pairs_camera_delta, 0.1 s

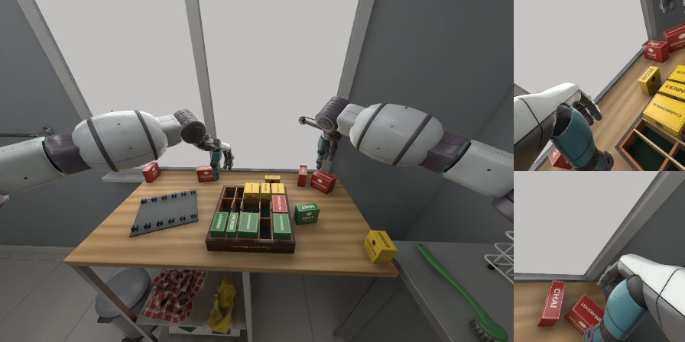R 292 -47 749, -1 85 53, 61 -41 67, 79, tips 21 9 154, 30 108 155, 6 108 154. L -146 -1 732, -1 85 52, -40 48 -78, 66, tips 21 -15 153, 30 -101 155, 5 -102 155. Base. Head 2 32. Camera 1423, 0 -85 -53

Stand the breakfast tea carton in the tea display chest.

R: position x=+16 y=+29 z=+25 rotation rx=+0.0 ry=+8.6 rz=+4.8 grip=+3 thumb thumb_x=+0 thumb_y=-1 thumb_z=+0 index index_x=+0 index_y=+1 index_z=+0 middle middle_x=+0 middle_y=+1 middle_z=+0 | L: position x=-42 y=-25 z=+40 rotation rx=+0.6 ry=-11.3 rz=-6.4 grip=+1 thumb thumb_x=+0 thumb_y=+0 thumb_z=+0 index index_x=+0 index_y=+0 index_z=+0 middle middle_x=+0 middle_y=+0 middle_z=+0 | base forward=+0 left=+0 turn_left=+0.0
